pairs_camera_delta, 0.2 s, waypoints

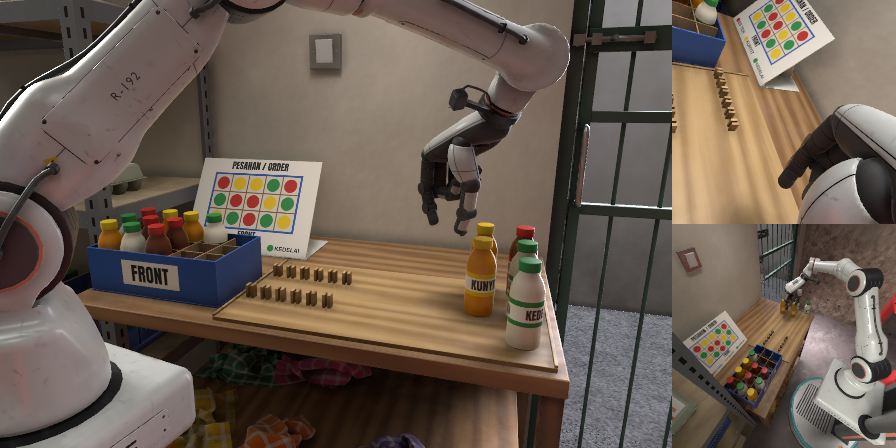R 193 -9 857, 0 97 25, -45 -22 86, 30, tips 22 30 176, 22 103 178, 9 61 105, -14 57 94, -30 56 85. Camera 379, 0 -97 -25

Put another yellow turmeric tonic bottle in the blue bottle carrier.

position x=+43 y=+4 z=-16 rotation rx=-0.3 ry=+0.2 rz=-0.4 grip=-1 thumb thumb_x=+0 thumb_y=+0 thumb_z=+0 index index_x=+0 index_y=-1 index_z=+0 middle middle_x=+0 middle_y=+0 middle_z=+0 ring ring_x=+0 ring_y=+0 ring_z=+0 little little_x=+0 little_y=+0 little_z=+0
